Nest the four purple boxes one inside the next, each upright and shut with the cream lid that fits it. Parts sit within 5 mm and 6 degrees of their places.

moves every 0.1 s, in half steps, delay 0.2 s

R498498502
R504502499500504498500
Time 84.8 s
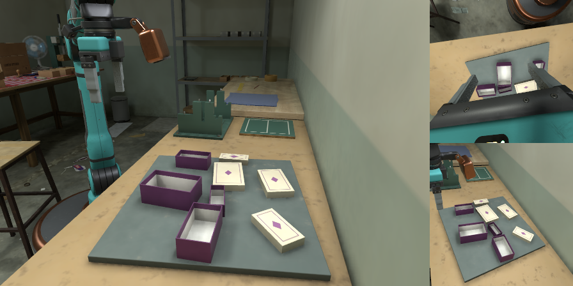C522 R434537411500600500511500599110

R511508494499510496500
R523516483498520492500
R536526474498530488460
R546534466495538485460
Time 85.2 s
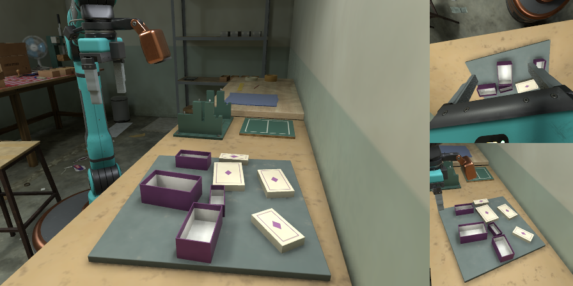C522 R436539410502600500516500599110

R552538463495542485460
R553538461492544483460
R553538459492544483467
R553538459491544484500
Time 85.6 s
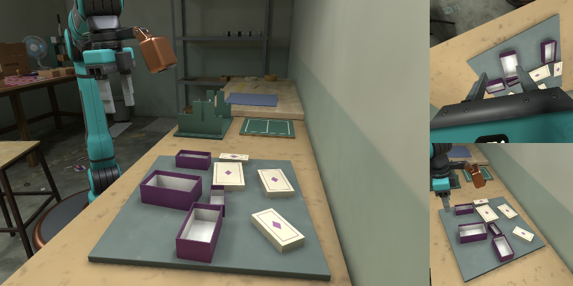C522 R444545404509599496538500592041

R553538459491544484500
R553538459489544486500
R552538457489544486500
R552538457487544486500
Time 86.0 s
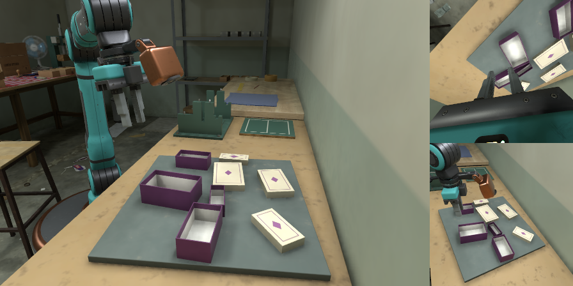C522 R454552396516598488561500579029

R552538457485544487500
R550538457485544489500
R550538457483544489500
R550538455484546491500
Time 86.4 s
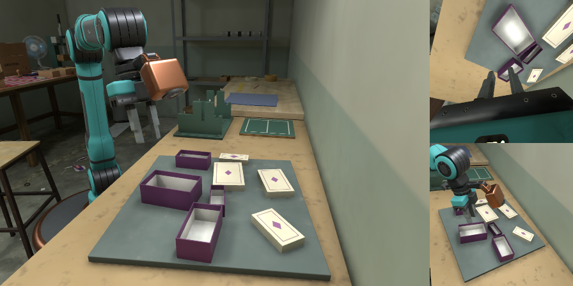C522 R463559389518595477579500561029

R549538457484544491500
R547536458482544493500
R547538458482544493500
R548538456483544495500
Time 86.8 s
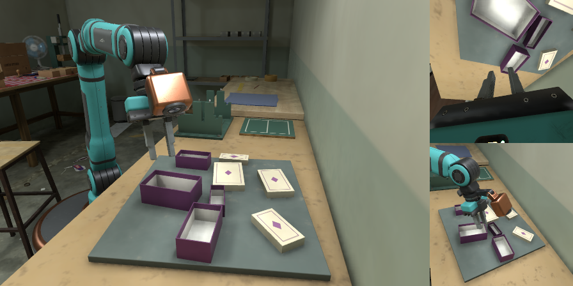C522 R471566381515592464592500538029

R546536456483544495500
R546536456481544498500
R545538458481544498500
R545540460482544500500
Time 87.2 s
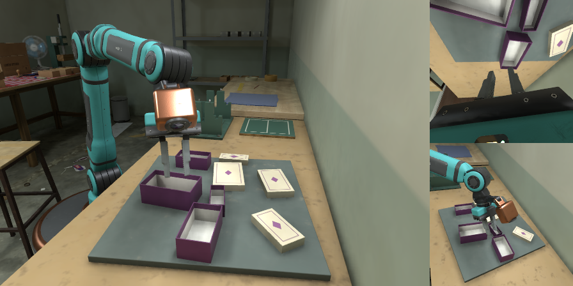C522 R479573373506588452599500513029

R543544461482544500500
R538542466484538501500
R529540472488530502500
R517528484492518502500
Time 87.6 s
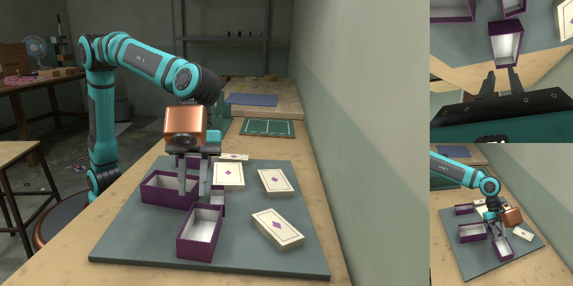C522 R487580366493582444599500488029

R507516493
hold
hold
hold
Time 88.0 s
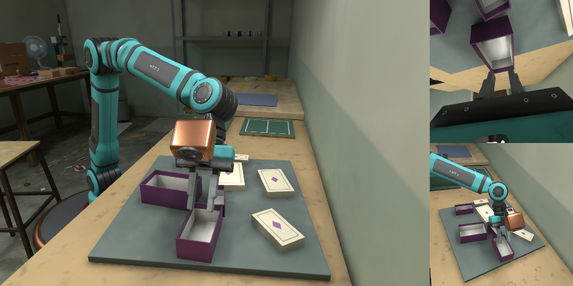C522 R489584364488580442598500480029

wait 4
R498494502
R497494505
hold
R496494503
hold
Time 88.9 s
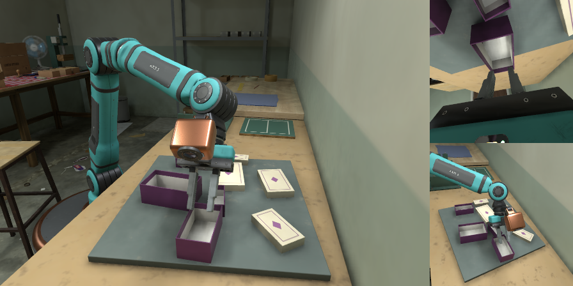C522 R489584364488580442598500480029

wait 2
R498514502
R500532502500502500500
R500544502
R500542500
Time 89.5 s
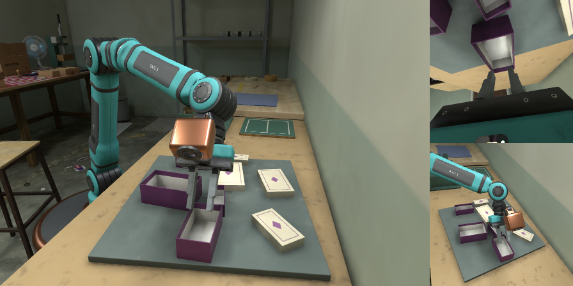C522 R489585364488580442598500480029

R498526502
R496512503500500500516
hold
hold
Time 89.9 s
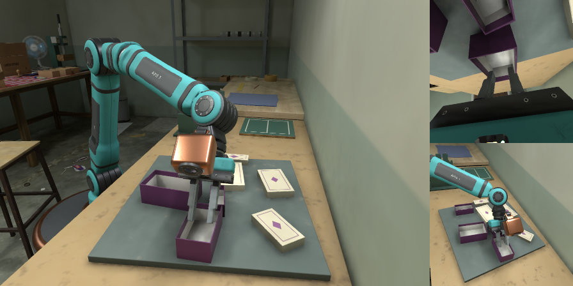C522 R489592364487580442598500479029

hold
R498492502500500500506
R498476502498498500500
R495456507498492500500
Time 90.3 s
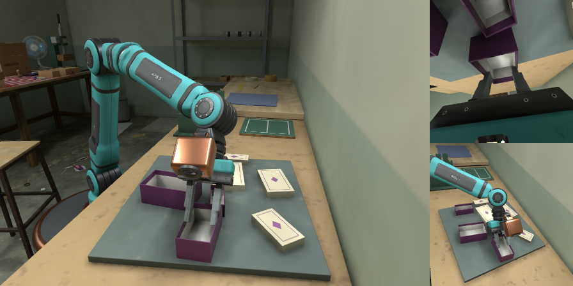C522 R489592364487580442598500479044

R491434518500480500500
R486424529500468500500
R481428538500458498500
R478444541500454498500
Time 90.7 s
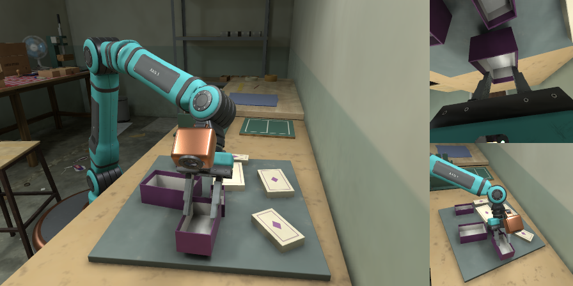C522 R488585365491580441599500485044

R478458543500452498500
R478470543500452500500
R479476545500452500500
R477482546500452500500
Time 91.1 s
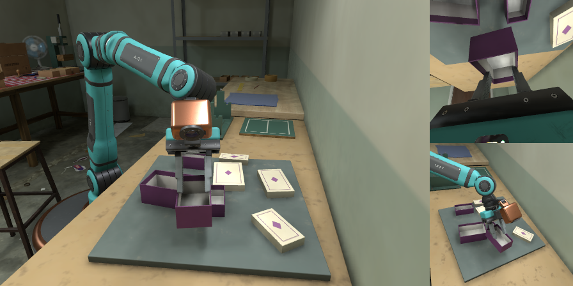C522 R485577372507580441599500512044

R477484546500452498500
R479486547500450498500
R479488547500450498500
R477486548500452500500
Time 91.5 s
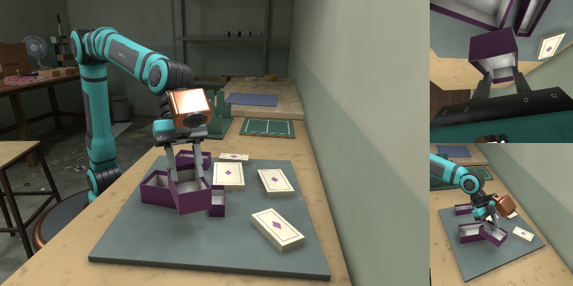C522 R482574379523580445592500539044

R477488548500452500500
R475488548500452500500
R477490549500450500500
R477490549500450500500
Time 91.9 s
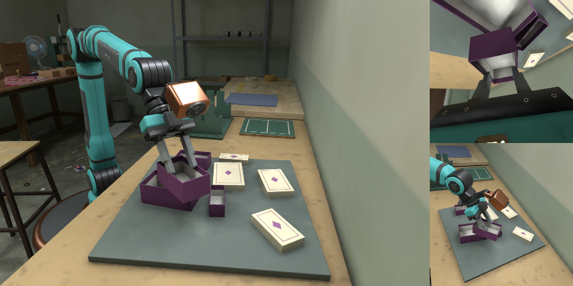C522 R478573387538580454577501564044

R475494550500452500500
R475496550502452500500
R475500550502452498500
R477508548502452498500
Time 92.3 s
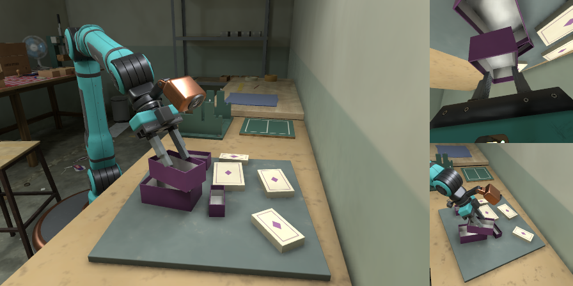C522 R474572395549580466556501583044

R479520539500462500500
R484526530500472500500
R489522518
hold
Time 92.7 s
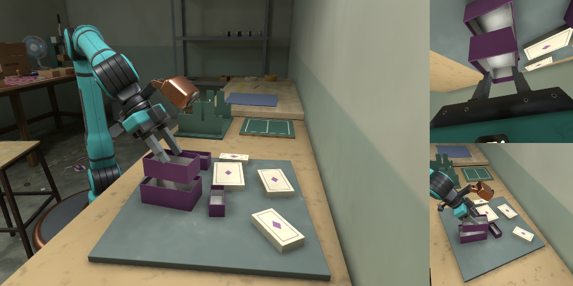C522 R471574402556580479534501594044

hold
hold
hold
hold
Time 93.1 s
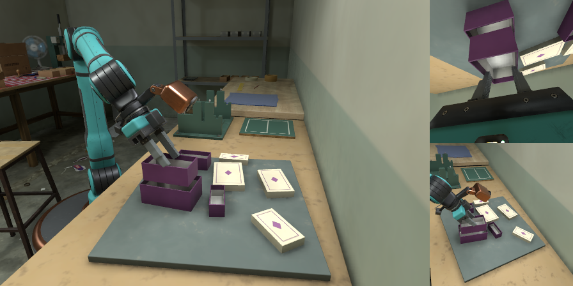C522 R470576403557580482529500596044

hold
R498518502
R498540502498500500500
R498564502
R498572502
R498564502
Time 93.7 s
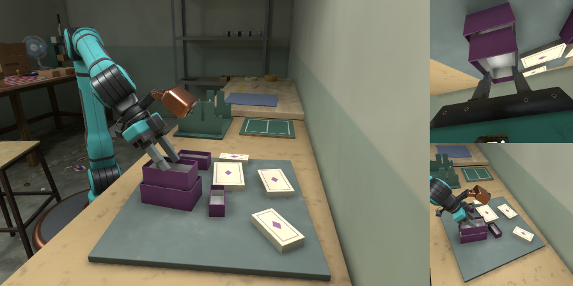C522 R470582403557580482529501596044

R498548502
R498526502
hold
hold
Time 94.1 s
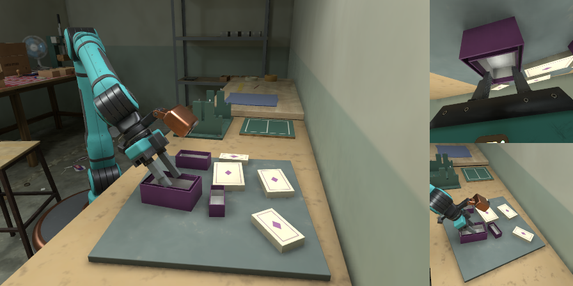C522 R470591403557580482529501596044

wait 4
R498498500500500500490
hold
R498498500500500500496
R498496502
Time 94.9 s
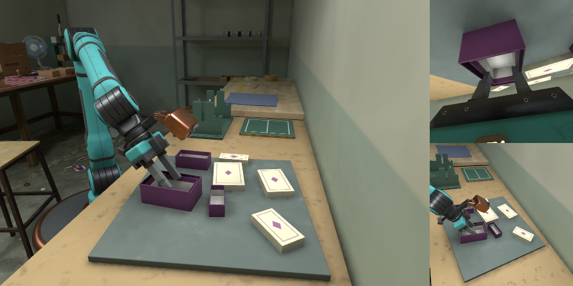C522 R470592403557580482529501596034

R499486504
R499466506
R503448524500498500500
R510436557500498502500
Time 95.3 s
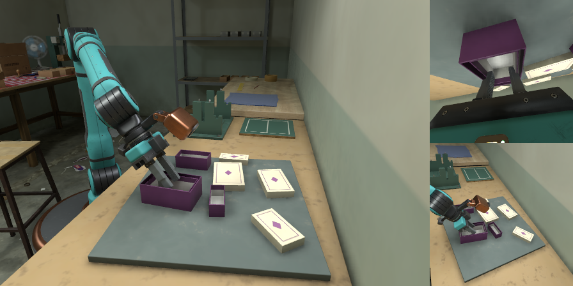C522 R470591403557580482529501596032

R517446593501496504482
R522466620501496504500
R527490633503494504500
R528502639503494504500
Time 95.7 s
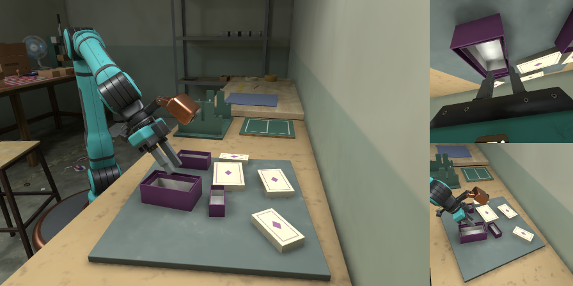C522 R472582413556581483528501596018

R527506642503494504500
R527506642503494504500
R523512624
R517520594502496502500
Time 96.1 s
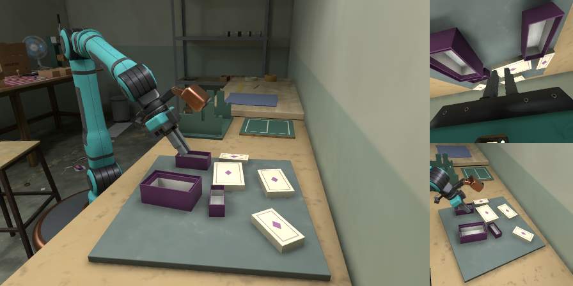C522 R477583436554583485525501597014

R510520559
R506514529
R502504512
hold
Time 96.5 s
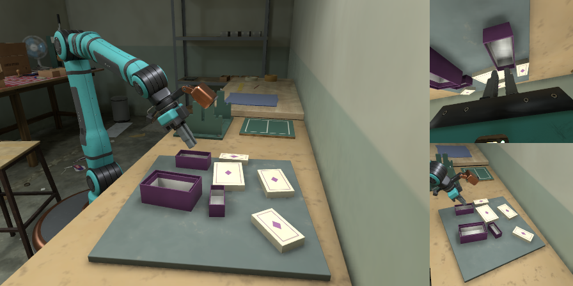C522 R480586451553583487523500597014

hold
hold
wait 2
R498516500
R496532501
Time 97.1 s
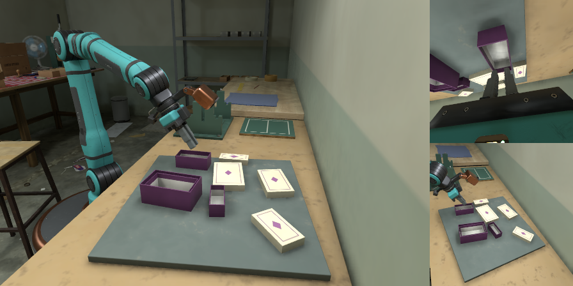C522 R480586452554583487523500597014

R496544501
R498540502
R498526502
R498514502500500500516
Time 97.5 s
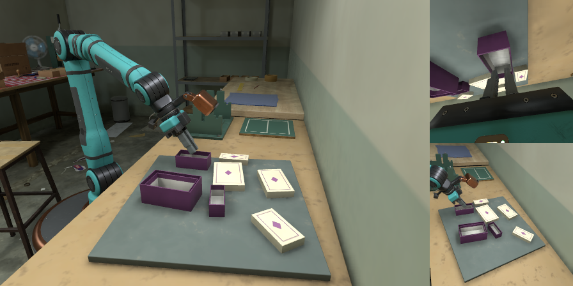C522 R480592452554583487523500597014

hold
hold
hold
R498496498498500500506
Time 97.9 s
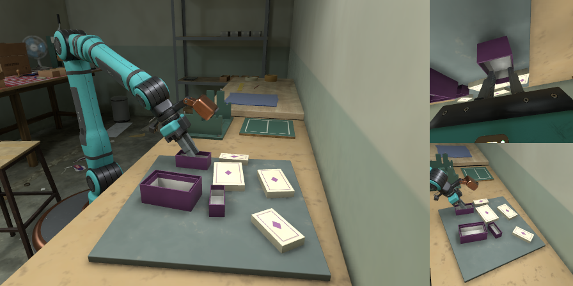C522 R480594452554583487523500597028

R497478496
R495458487
R490436461500500500500
R482426430500502500500
R477434398
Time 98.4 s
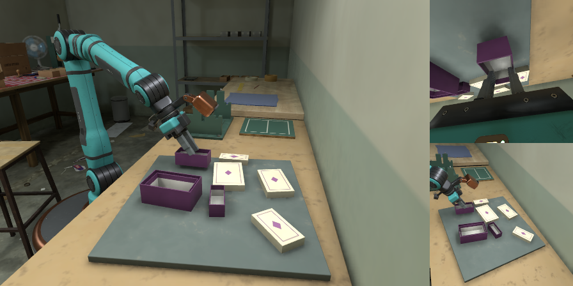C522 R480589450554583487523500597029

R471450379500504500500
R469464369500506500500
R468472364
R468476364500506500500
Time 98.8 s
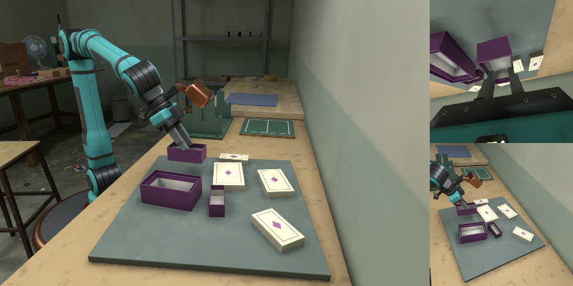C522 R476580431553583486525500597029

R469482369
R474494393498504500500
R480504422498504500500
R487506458
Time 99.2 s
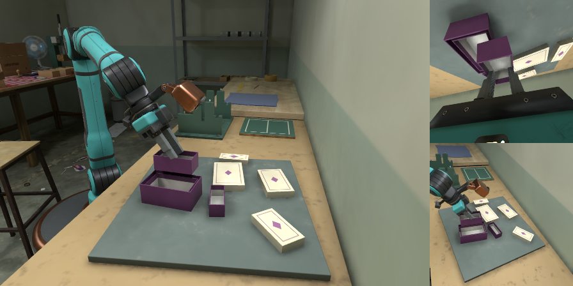C522 R471577409553584486527499596029

R494502483
hold
hold
hold
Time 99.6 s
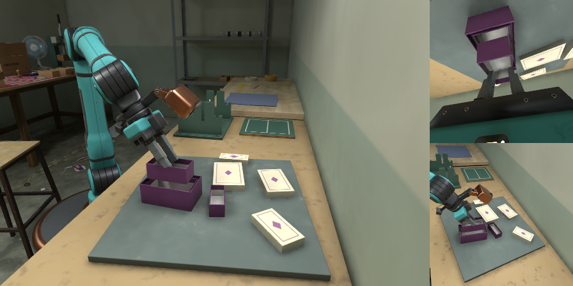C522 R470578403553584484529500596029

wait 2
R498514502502500500500
R498534500505500497500
R498558500
R498572500
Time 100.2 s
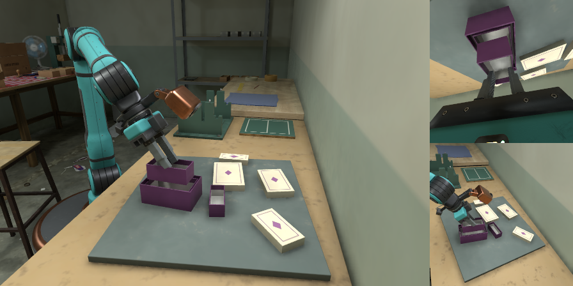C522 R470581404553584485529499596029

R498566502
R498550502
R498526502
R498510502
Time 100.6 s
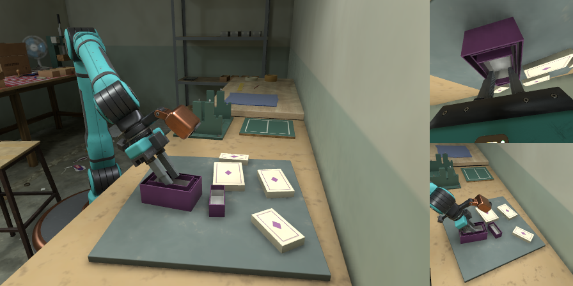C522 R470592403554583486529497596029

hold
hold
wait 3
R498498502500500500490
hold
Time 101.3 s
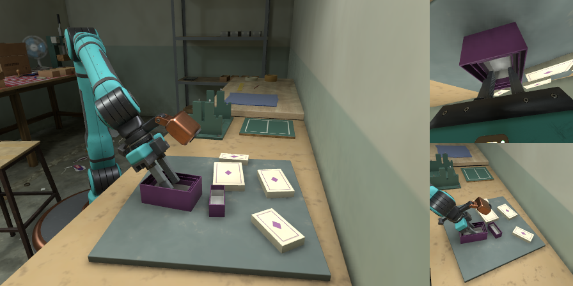C522 R470593403554583486529497596029

hold
hold
R500488502500504500500
R506474499500510500500
R515464495498520500500
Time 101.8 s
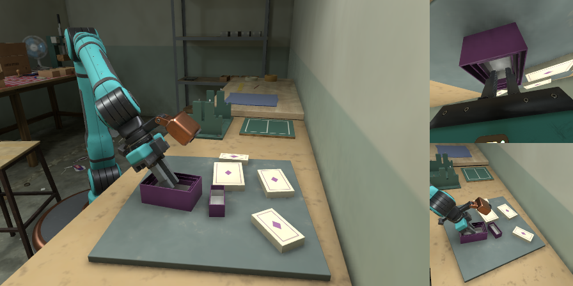C522 R470594403554583486529497596019

R525462491498532498500
R533468489498542498500
R536474489498548498500
R538482488498550498500
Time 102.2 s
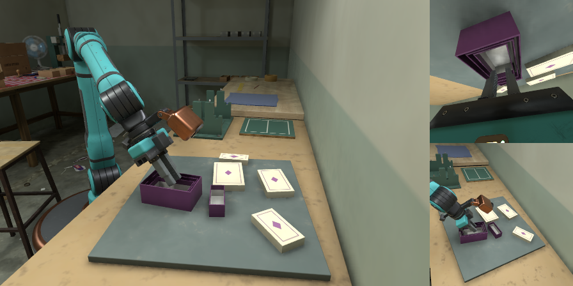C522 R473589402551583479541498591019

R538486486498552498500
R538488488496552499481
R536490489496550499500
R536492489496550499500
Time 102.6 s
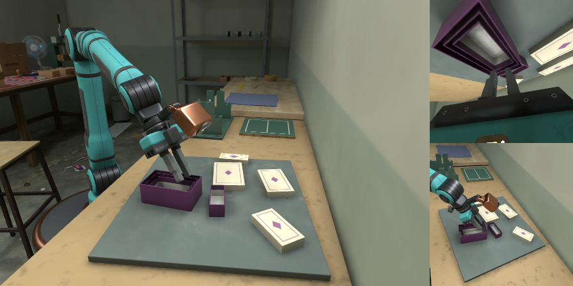C522 R479586400543583465566498576018

R536496489498550498500
R536496489498552500500
R536496489498552500500
R534496489496552501500
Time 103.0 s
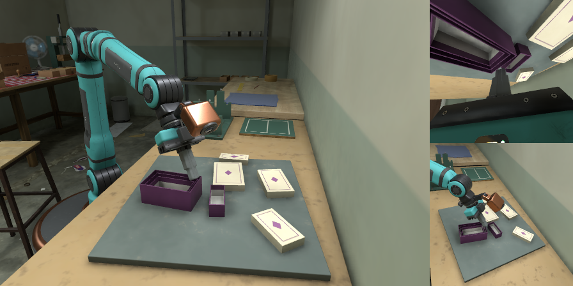C522 R486586397531582453585498553000

R535498491496550501500
R533500491496550501500
R533502491498550500500
R529506494498546500500
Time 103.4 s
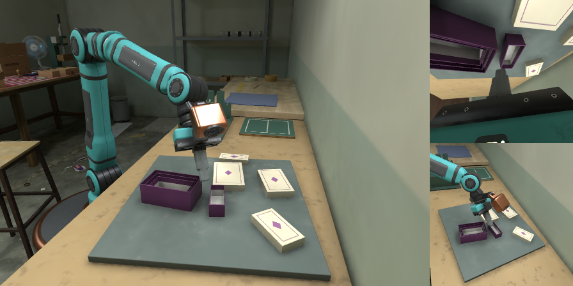C522 R492586395515582444597499526000

R524510495498536500500
R516510499498524500500
R508504498498514500500
R502500502
